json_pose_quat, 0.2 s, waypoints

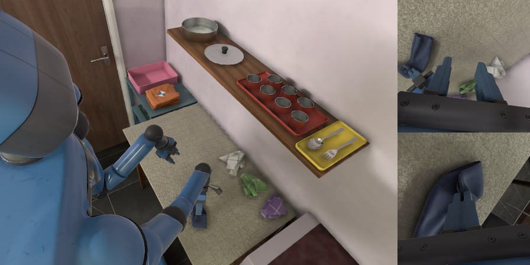R 443 -14 44, -30 -44 -84, -48 -70 54, 3. L 431 221 225, 37 -6 -93, 80 52 29, 40. Base. Camera 136 -359 1147, 39 54 -75, 85 -52 7
{"right": {"position": [0.443, -0.014, 0.044], "rotation": [0.266, 0.917, -0.285, -0.084], "gripper": 0.003}, "left": {"position": [0.431, 0.221, 0.225], "rotation": [0.179, 0.484, 0.854, 0.067], "gripper": 0.040}, "base": [0.000, 0.000, 0.000]}

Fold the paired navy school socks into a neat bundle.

{"right": {"position": [0.445, -0.012, 0.041], "rotation": [0.270, 0.916, -0.285, -0.084], "gripper": 0.002}}
